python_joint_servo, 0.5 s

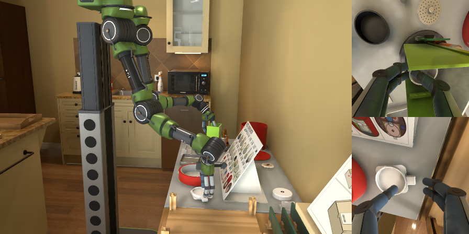R joints 29 20 59 33 -111 47, 482 -371 62, -3 10 -99, 28 -96 -10, 51, tips 0 -35 145, 12 33 146, -12 34 147. L joints 30 2 88 41 -62 119, 513 379 98, 12 -7 -99, 93 -34 14, 0, tips 0 7 145, 12 -7 146, -12 -7 146. Torso joints 804. Base. Camera 461 -1544 656, -9 97 -23, 100 9 1
right.servo_j([0.513, 0.341, 1.021, 0.571, -1.935, 0.822])
right.gripper.move(0.051)
right.move_thumb(0.000, -0.035, 0.145)
right.move_index(0.012, 0.033, 0.146)
right.move_middle(-0.012, 0.034, 0.147)
left.servo_j([0.529, 0.030, 1.527, 0.723, -1.080, 2.074])
left.gripper.move(0.000)
left.move_thumb(0.000, 0.007, 0.145)
left.move_index(0.012, -0.007, 0.146)
left.move_middle(-0.012, -0.007, 0.146)
torso.move(0.804)
base.move(0.000, 0.000, 0.000)

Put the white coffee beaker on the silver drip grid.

right.servo_j([0.513, 0.349, 0.961, 0.566, -1.887, 0.801])
right.gripper.move(0.042)
right.move_thumb(0.000, -0.029, 0.145)
right.move_index(0.012, 0.030, 0.146)
right.move_middle(-0.012, 0.029, 0.146)
left.servo_j([0.529, 0.029, 1.528, 0.724, -1.079, 2.074])
left.move_thumb(0.000, -0.007, 0.137)
left.move_index(0.012, 0.004, 0.141)
left.move_middle(-0.012, 0.004, 0.141)
